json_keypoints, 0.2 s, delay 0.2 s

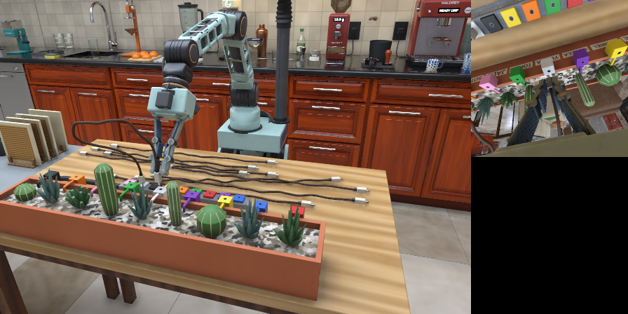R 759 -9 153, 56 -1 -83, 2 100 0, 12. Base. Camera 1403 370 508, -87 -26 -42, -28 96 -2
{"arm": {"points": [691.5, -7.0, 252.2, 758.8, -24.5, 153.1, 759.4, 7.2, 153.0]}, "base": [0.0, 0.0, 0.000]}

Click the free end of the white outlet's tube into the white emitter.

{"arm": {"points": [692.2, -5.0, 241.9, 759.6, -16.6, 142.8, 759.9, 3.4, 142.7]}, "base": [-0.1, -0.1, 0.000]}
